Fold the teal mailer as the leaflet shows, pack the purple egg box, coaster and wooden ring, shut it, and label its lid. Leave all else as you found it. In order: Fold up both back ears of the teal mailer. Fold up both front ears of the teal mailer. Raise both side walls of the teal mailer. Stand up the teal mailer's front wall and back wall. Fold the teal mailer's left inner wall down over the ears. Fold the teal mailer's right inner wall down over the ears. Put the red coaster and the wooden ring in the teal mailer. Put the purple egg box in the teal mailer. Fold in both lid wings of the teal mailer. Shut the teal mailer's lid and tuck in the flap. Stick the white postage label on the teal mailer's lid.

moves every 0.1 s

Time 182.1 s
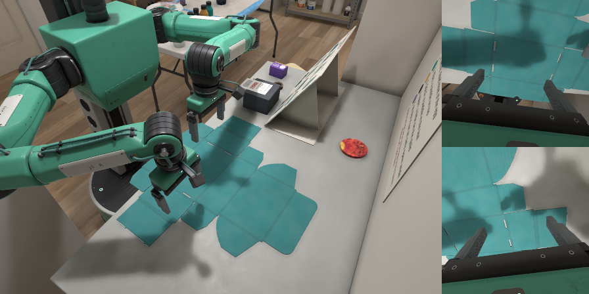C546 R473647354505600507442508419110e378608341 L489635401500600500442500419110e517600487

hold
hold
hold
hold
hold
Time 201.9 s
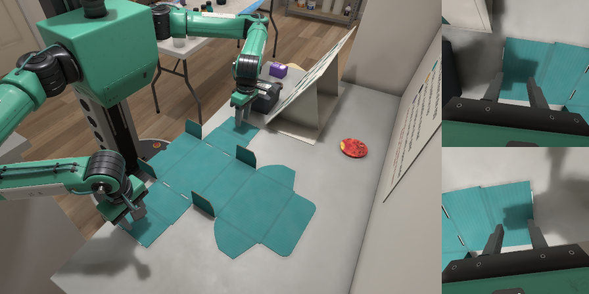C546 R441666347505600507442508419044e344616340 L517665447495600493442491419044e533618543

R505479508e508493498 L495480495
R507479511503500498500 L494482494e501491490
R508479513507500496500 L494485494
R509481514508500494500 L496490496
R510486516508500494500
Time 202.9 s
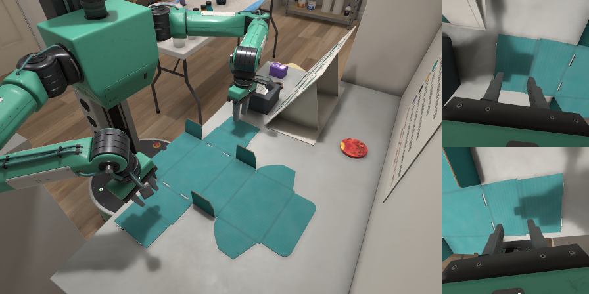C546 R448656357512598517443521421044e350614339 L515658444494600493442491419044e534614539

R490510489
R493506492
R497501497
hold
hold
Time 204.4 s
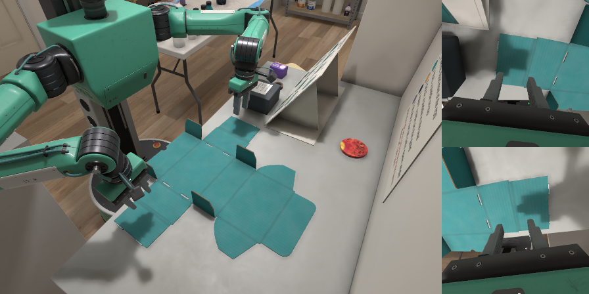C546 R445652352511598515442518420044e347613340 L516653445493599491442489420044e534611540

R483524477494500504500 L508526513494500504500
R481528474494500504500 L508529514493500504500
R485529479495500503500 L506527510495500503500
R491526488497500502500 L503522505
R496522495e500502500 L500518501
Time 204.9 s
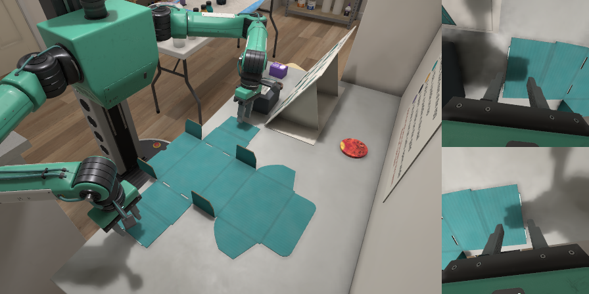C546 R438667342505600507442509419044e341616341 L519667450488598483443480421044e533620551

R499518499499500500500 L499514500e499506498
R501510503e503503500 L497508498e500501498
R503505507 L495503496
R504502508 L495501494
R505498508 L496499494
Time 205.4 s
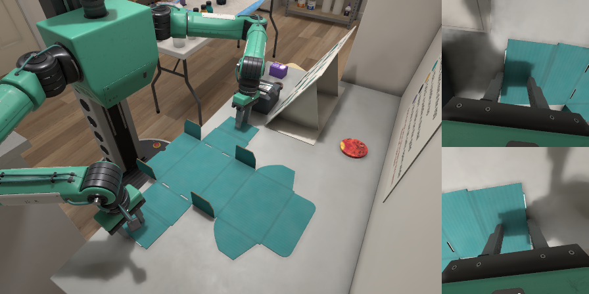C546 R439672343505600506442508419045e342617341 L517670447488598484443480421045e532622549

R504495506 L496495496
R503490506 L496491497
R503486506 L495487495
R505484507 L493484494
R507481510 L491482491
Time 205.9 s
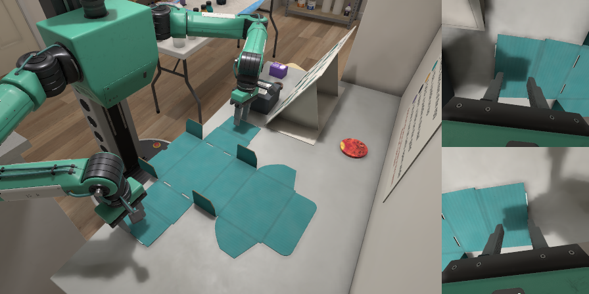C546 R440666345505600506442508419044e344616340 L515664445489598484442480421044e533620546

R505479509 L494481493499500501500
R506478511504500498500 L496484496
R508479513507500495500 L497491498
R510481514508500494500
R510485515508500494500 L499498501
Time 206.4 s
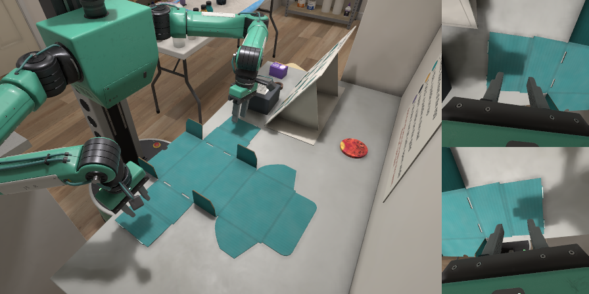C546 R445656351512598516443520421044e345614340 L514659443488598483443479421044e533617543

R511490516
R510494516 L500499501
R506500511499500501500
R501507503498500501500e504498499
R495511494 Le500500499
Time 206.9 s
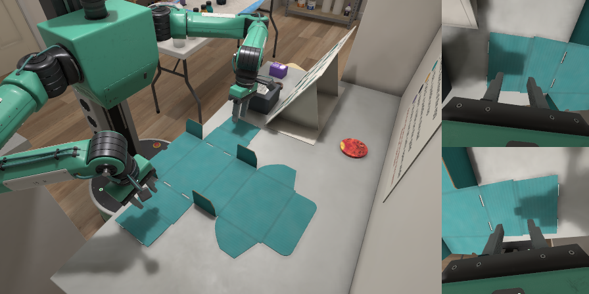C546 R448656356513598517443521421044e349614339 L514659443488598483443479421044e533618543

R491510489e493502501
R492506492e496504501
Re500504501
R500498500499500500500
hold
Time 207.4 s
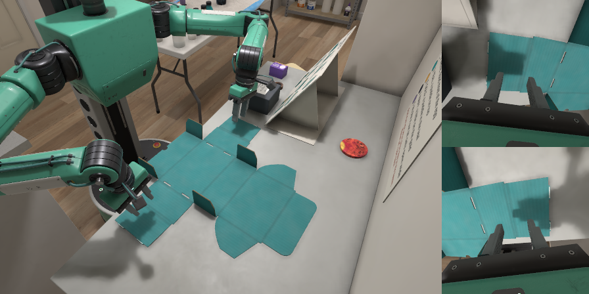C546 R446659353513598517443521421044e346614340 L514659443488598483443479421044e533616544

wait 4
R499498501
hold
hold
hold
R500490501e505504499 L500490501e501501498
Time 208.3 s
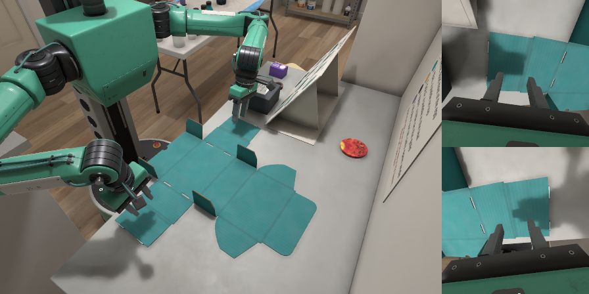C546 R446658353512598516443521421044e346615340 L514659443488598483443479421044e533616544

R500481501e506502499 L500482501
R500478501e506497499 L499479501
R500480501 L499480501
R499490502 L499490501
L500496501
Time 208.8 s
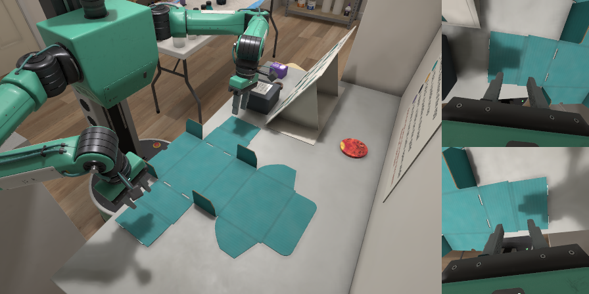C546 R446650353513598516443520421044e347614340 L514651443488598483443479421044e533613543

hold
hold
R494507494498500502500 L503508506502500498500
R489517486496500503500 L508518512504500497500
R485525479495500504500 L511526516506500496500
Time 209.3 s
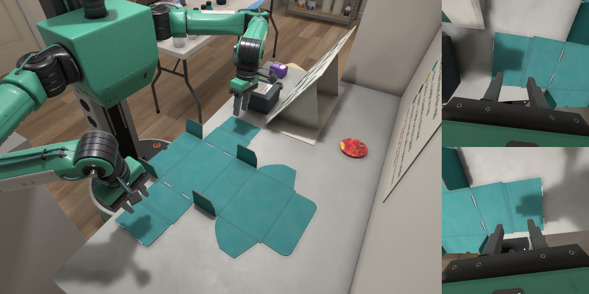C546 R443654350510599514442517420044e345614340 L516654445490599486442483420044e533614544

R484529477494500505500 L512530518506500495500
R487529483495500504500 L509528513504500496500
R492525492 L504523506
R497520498 L501519502
R500516500499500500500 L500515501
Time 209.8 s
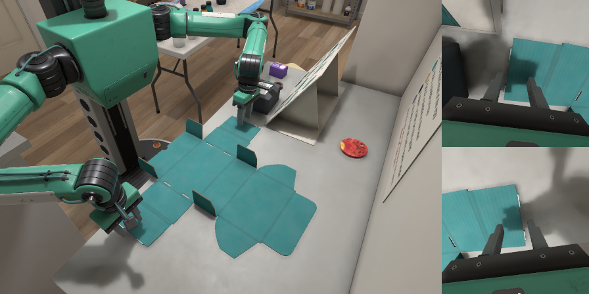C546 R438667342505600508442509419044e342618341 L519668450495600492441491419044e533619547

R502510504 L498509498
R503504507 L496504495
R504501508 L494500494
R505499507 L494498494500500500500
R503495505 L496495497
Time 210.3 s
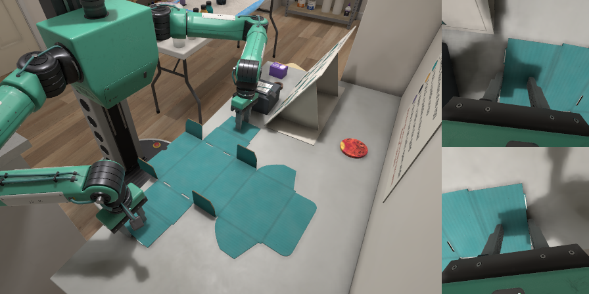C546 R440672344505600507442508419046e343619340 L518671448495600493442492419045e533620544

R502491505e505495499 L497491498
R503487506 L496487497
R504483506 L495484496
R505481509 L493481493
R507479511502499499500 L492480491
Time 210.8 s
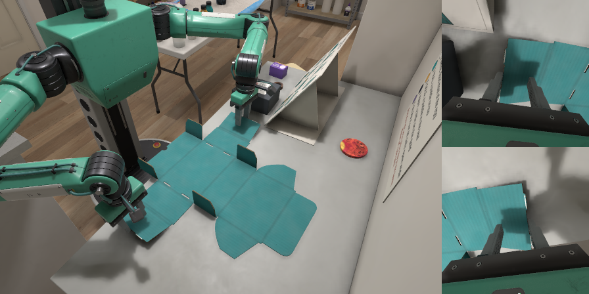C546 R441665345504600506441507419046e345617340 L517664447496600494442493419046e533617542

R509479514505499497500 L491482490
R511480517508500494500 L491486490
R513483519509500493500 L493492493
R513486518509500493500
R512489518 L498500499499500501500
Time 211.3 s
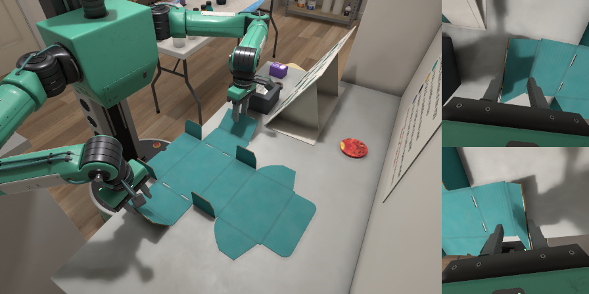C546 R446655353512598517443521421044e347616340 L515658444496600493442492419044e533615538

R510494516
R507501511500500500500
R502507504499500501500
R495510495
R491510489499500500500
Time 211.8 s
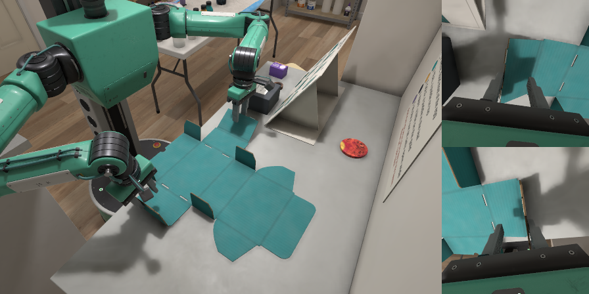C546 R448657356512598517443521421044e349617340 L515658443495600493442492419044e533615538

R492507492
R497502498
hold
hold
hold
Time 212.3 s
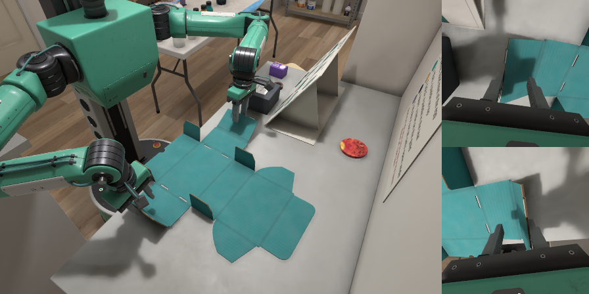C546 R446659353512598517443521421044e347617340 L514658443495600493442492419044e533615538

R500499501500500500460
R500499501500500500460
R500499501500500500460
hold
R499499501500500500460
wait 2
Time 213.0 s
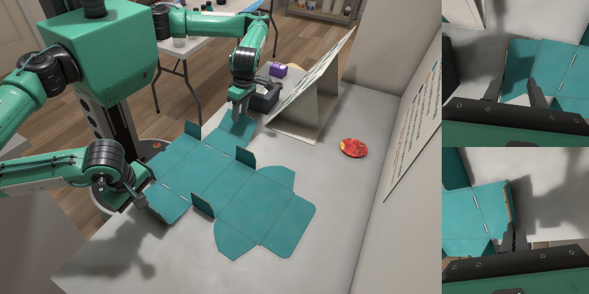C546 R446658353512598517443520421003e347617340 L515658443495600493442492419044e533615538

hold
hold
hold
L497498497497500502500
L492494490492500506500
L488490485490500507500
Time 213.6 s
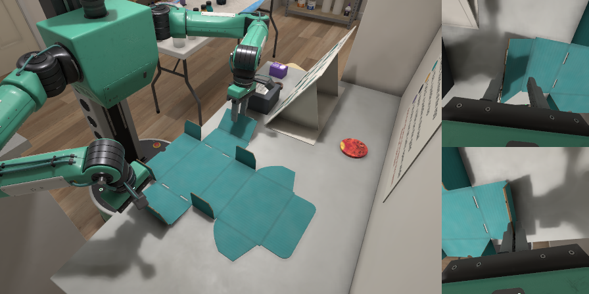C546 R446658353511598516443520420002e347617340 L513656441490599486442483420044e533616539

L486490483492500506500
L487491483495500504500
L488494485498499501500
L491499490500499499500
L496505496501500499500
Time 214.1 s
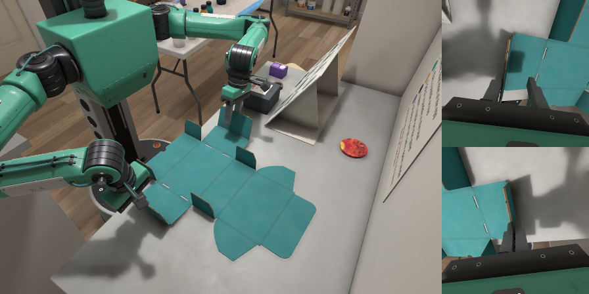C546 R446659353512598517443521421002e347617340 L507654433487597482444478420044e533616533

L502509504501500499500
L507511511
L507508512500500500500
L504504508
hold
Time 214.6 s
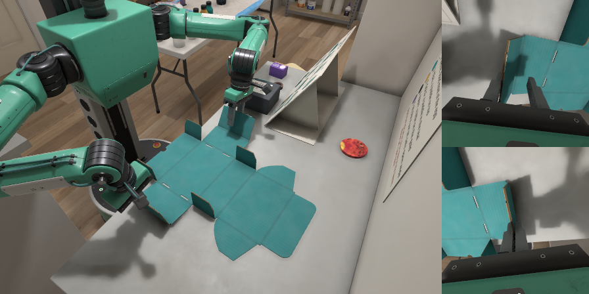C546 R446659353512598517443521420002e347617340 L510658437488598483443479420044e533618537

hold
hold
R500497500 L500496501500500500460e500497499
R500494499501500499500 L501494502499500501460e500496500
R500493499 L501493503499500501460e500497502
R500493499 L501493503499500500479e500499501
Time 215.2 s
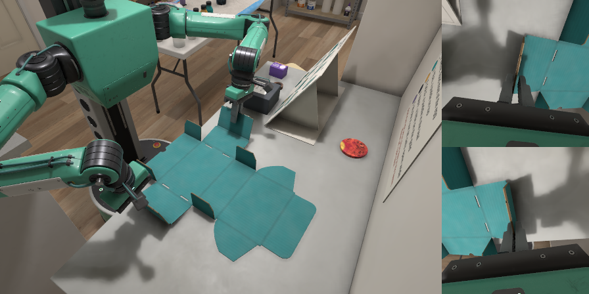C546 R446657353513597518443522421002e347616340 L510657437487597482444478421003e533617537

R501488501 L500489501e500496497
R501484503 L499484499e500493493
R503479506498500501500 L496479496502500499500e500488486
R505478510498500501500e514491498 L493478493502500498500e500485483
R509477514497500501500 L490478488503500498500
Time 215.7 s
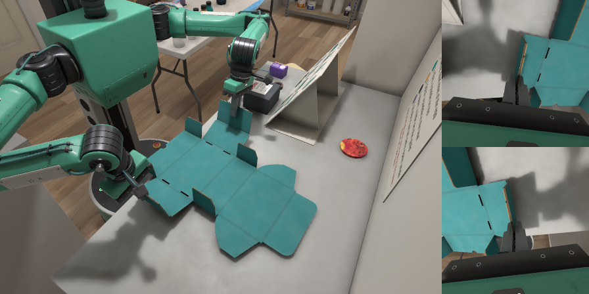C546 R448649354512598516443520420002e350613339 L509648435488598484443480420002e533612534

R511477517497500502500 L488478486503500497500
R514480519496500503500 L487481483504500497500
R515483522495500504500 L485483481505500496500
R515487523494500505500 L484487480506500496500
R515490523494500505500 L484490480506500495500
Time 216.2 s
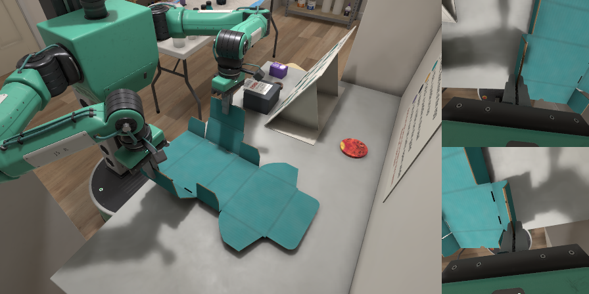C546 R455639364505600507442508419002e365608339 L502638425495600493442492419002e530603516

R514492522494500504500 L485493481506500495500
R513495521494500504500e531485505 L486495482506500495500
R512497519494500504500e526480505 L487497484505500496500e487484472
R510498516495500503500e522485505 L490499488504500497500e488480479
R505499510 L494499494502500498500e493488489
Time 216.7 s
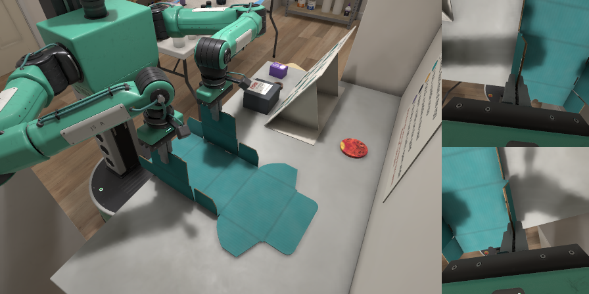C546 R462637374496600495442493419002e380600341 L495637416504600506442507419002e523593500

R502499504500500500500 Le498497497
hold
R500499502500500500500 L500499501
R500498502500498500540 L499497501499498500540
R501490501501488500540e498487501 L497489502498490500540
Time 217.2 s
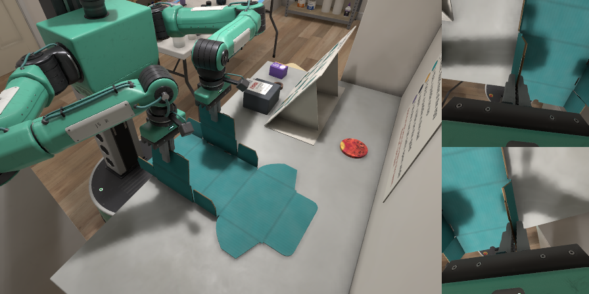C546 R462637375496600494443493418017e381600341 L494636415504600506443508418003e523592499

R503481500502477499540e498482502 L494480503498481501540
R504477501502471499540 L490476505498474501540
R507480502502470500540 L486478505497472500540
R512486502502470500533 L478487504497472500536
R516492503502470499500 L470496504498472501500
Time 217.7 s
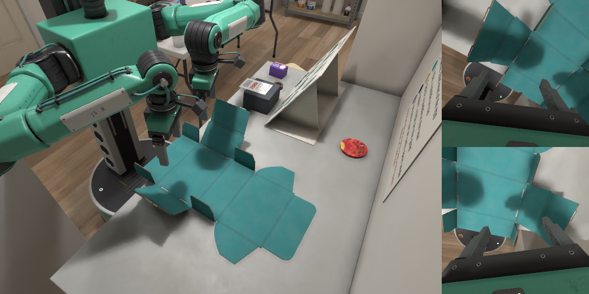C546 R466628375498600497490497401101e382594343 L487626416502600503485503401100e522586500

R521500505502470499500 L466502503498472501500
R523509506501470500500e521505505 L465506503498471500500
R521521506500470500500e518510504 L468514504498471500500
R516532504500471499500e513517502 L471523504497472500500
R512543503500471499500e508523500 L478534503497473500500
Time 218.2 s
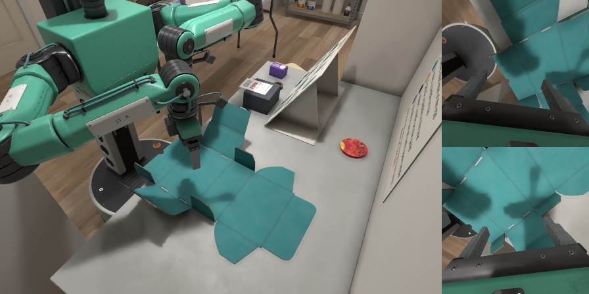C546 R477636377500600500546500411101e391599344 L470633418501600499538499408100e519584496

R509548502500472500500e507525500 L484542503498475499500
R507549503499474500500e505526500 L487546503498476499500
R506548503499477500500e504524500 L488547503498477499500
R504540502500484499500e503519501 L490544503498479499500e500511495
R502532501500491499500 L492541503498482499500e499516493
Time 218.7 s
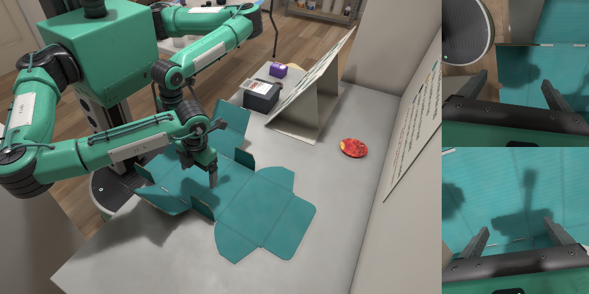C546 R481660377500600500578500438101e394611345 L463655418503600497572496430100e519592491

R500522501 L495532502499488499500
R500518501 L497524502499495500500
R500516501 L499518501
R500514501 L500514501
R500508501 L500508501
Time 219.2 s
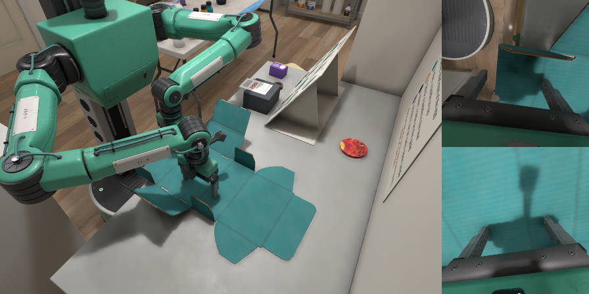C546 R481672377500600501581500442101e394616345 L461671419505600496581494442100e519599489

R500506501499500500500
hold
hold
hold
hold
L501499500
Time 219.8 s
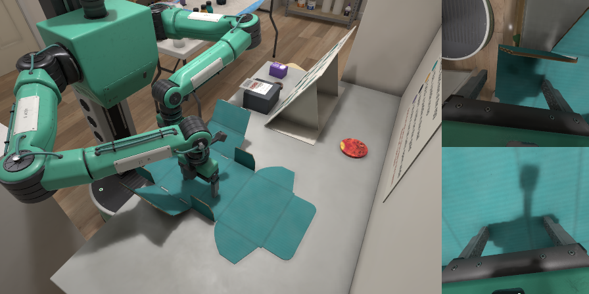C546 R481672377499600500581501442100e394616345 L461672419505600496581494442100e519600489

hold
hold
hold
L499499495499499497500
L498500490497498495500
L498500489496498495500
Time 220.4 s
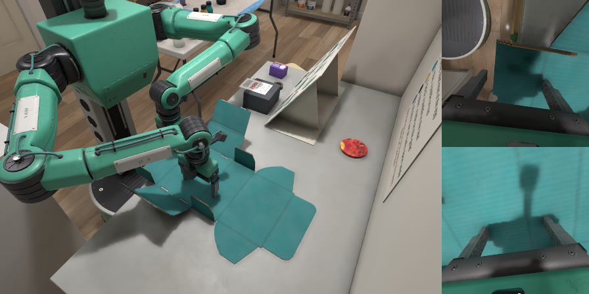C546 R481672377499600500581501442100e394616345 L461672417507600495581491443100e517599487

L500500490497499495500
L504499491
L508499492499500499500
L507499496
L504497498
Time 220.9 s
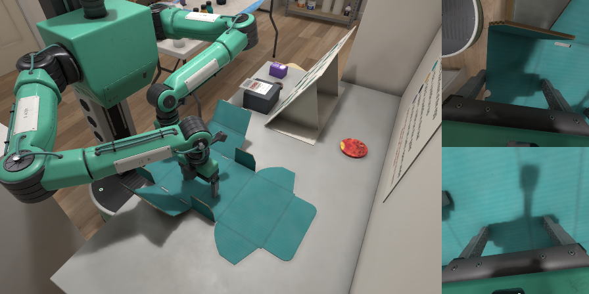C546 R481672377499600500581501442100e394616345 L462672412513599491581485444101e516598484

R499506502 L503494499
L503491499
L504487498
L505484497
L507481496
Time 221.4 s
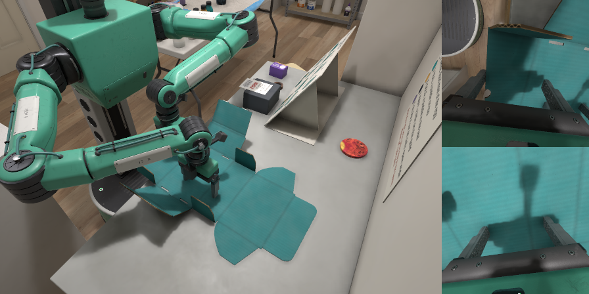C546 R481672377499600500581501442100e394616345 L463667412512599492581485444101e516595485

L510478494
L513477492498499497500
L514477490496499495500
L517479488494499492500
L518481487492499490500
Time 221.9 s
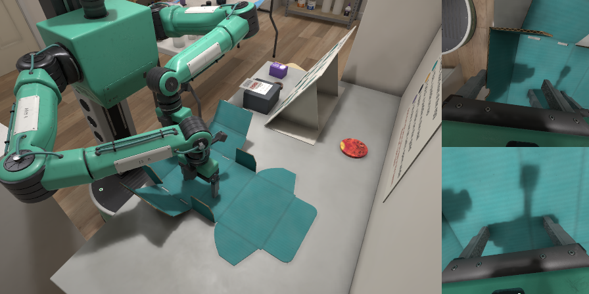C546 R481672377499600500581501442099e394616345 L468656409517598489581480444101e515588487

L517488489494499492500
L514495492496500495500
L509499495498500497500
hold
L501500500499500499500
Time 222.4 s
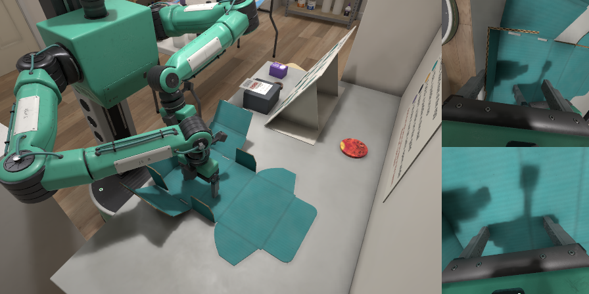C546 R481672377499600500581501442099e394616345 L474652404526595482578468446100e515586487

hold
hold
L494504499498501508460
L488508497496502517460
L485509497495503521460
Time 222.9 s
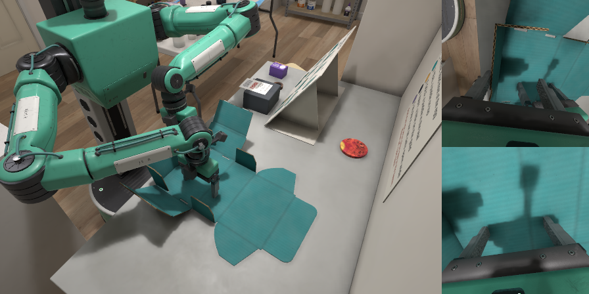C546 R481672377499600500581501442099e394616345 L472654403515597479581476446071e518590490

L485508496495503521460
L485508495495503520460
L486508496495502519467
L491505497497501512500
R499504501500500499500 L497503497498500505500
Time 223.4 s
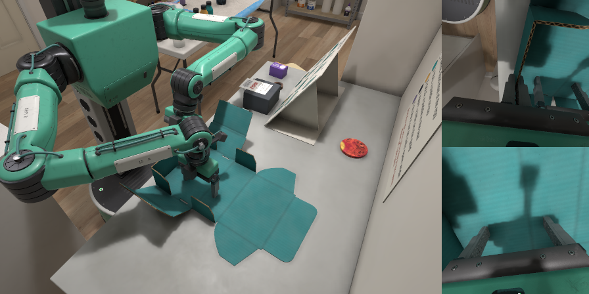C546 R481672377499600500581501442099e394616345 L465658402483595473582499443003e523605496

R498494497
R497480492
R497463486 L498506499
R497454481500500500500e495478498 L498509500e500507499
R500457474501500501500e498478499 L498512501e500505500
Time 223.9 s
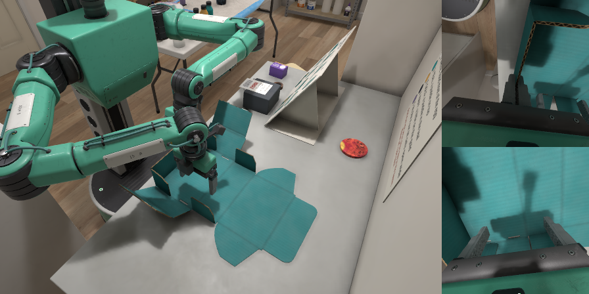C546 R480658371500600500582500442101e391610344 L465658401481594471582499443003e523605496

R504467467502500503500 L499514500
R508484464503500504500 L499514500
R510501466503500504500
R507518477502500503500
R504527488501500502500
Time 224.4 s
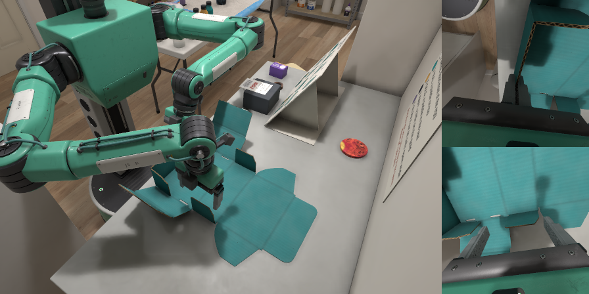C546 R484653355494600505581508442101e395608345 L465658401481594471582499443002e523604496

R501529496
R499526499
R499515501
R500504501
hold
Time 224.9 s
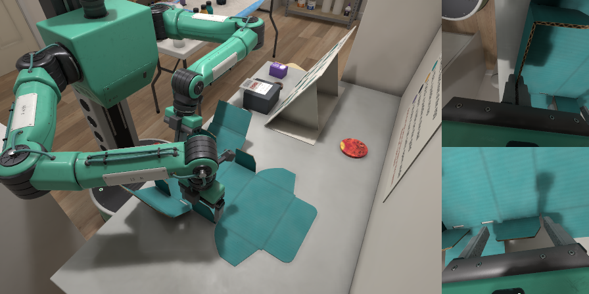C546 R484663354493600505581509442101e395613345 L465658401481594471582499443002e523604496

R500500500
hold
hold
R500500500
R500501499
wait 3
